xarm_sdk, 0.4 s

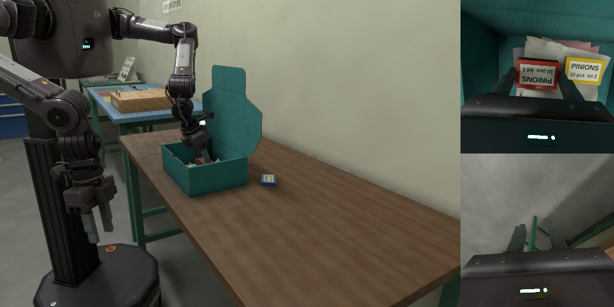R 426 -434 43, 14 -5 -99, 0 100 -5, 40. L 493 64 47, 25 24 -94, 68 -73 0, 75. Base. Camera 876 -947 446, -25 91 -33, 96 27 0
right.set_servo_cartesian([426.5, -434.3, 43.1, -177.0, 7.8, -179.5])
right.set_gripper_position(306)
left.set_servo_cartesian([493.2, 64.0, 47.0, -179.9, -20.0, 43.2])
left.set_gripper_position(576)
base.move(0.0, 0.0, 0.0)

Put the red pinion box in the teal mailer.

right.set_servo_cartesian([426.6, -434.3, 43.0, -177.0, 7.7, -179.5])
left.set_servo_cartesian([492.5, 64.7, 46.4, -179.9, -19.9, 43.2])
left.set_gripper_position(653)
base.move(0.0, -0.1, 0.0)
